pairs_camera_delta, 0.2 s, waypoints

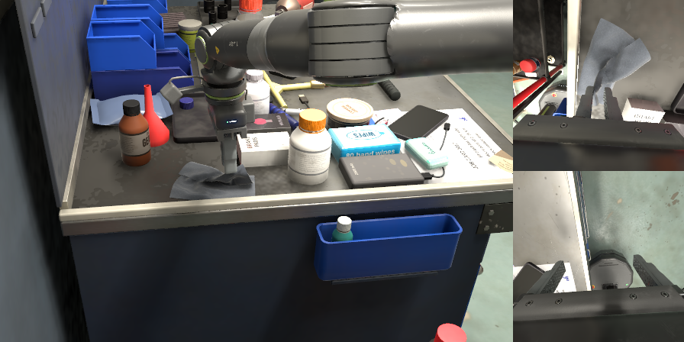R 535 -241 1310, -2 84 55, 99 -6 14, 110. L -47 -15 1003, 3 84 53, -21 -52 83, 16. Camera 1496, 3 -84 -55

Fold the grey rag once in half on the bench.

R: position x=+0 y=+0 z=+0 rotation rx=+0.0 ry=-0.1 rz=+0.1 | L: position x=-9 y=-17 z=-8 rotation rx=-1.2 ry=+1.2 rz=+0.8 grip=+24
